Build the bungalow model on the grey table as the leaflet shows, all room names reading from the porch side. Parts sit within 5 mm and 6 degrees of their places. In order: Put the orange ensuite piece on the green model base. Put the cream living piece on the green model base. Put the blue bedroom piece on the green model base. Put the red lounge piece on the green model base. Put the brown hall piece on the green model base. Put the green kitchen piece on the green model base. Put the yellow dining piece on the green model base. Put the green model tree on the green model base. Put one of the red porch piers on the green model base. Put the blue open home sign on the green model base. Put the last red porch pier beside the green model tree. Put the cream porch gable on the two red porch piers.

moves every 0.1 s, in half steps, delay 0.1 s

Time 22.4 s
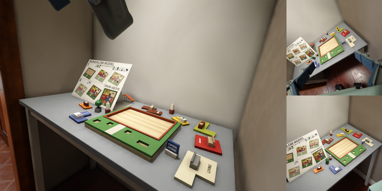C514 R481486295535565568570530435138e372428227

hold
Re502506492
Re503516478
Re506524468
R496504509498498500460
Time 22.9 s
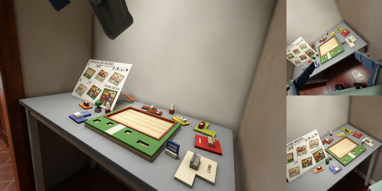C514 R481486295535565568570530435138e373430225

R490512526493494496460
R480522551485488492460
R471530569480484489460
R466536582478480489460
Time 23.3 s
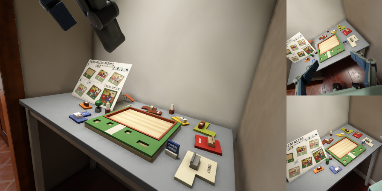C514 R478489303533569565575522438111e374429225

R462540592476476488460e527468533
R461540594476474488460e536464537
R461540594476474490460e540460549
R461540594476474490472e546458558
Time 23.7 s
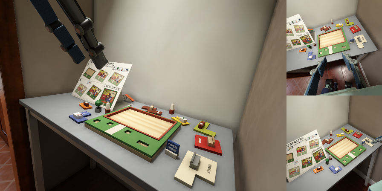C514 R470498322529577556586504450053e379422233

R459540595478474491500e550458567
R461538594480472491500e549458578
R461540594479470493500e549462588
R461540594479470493500e547468598
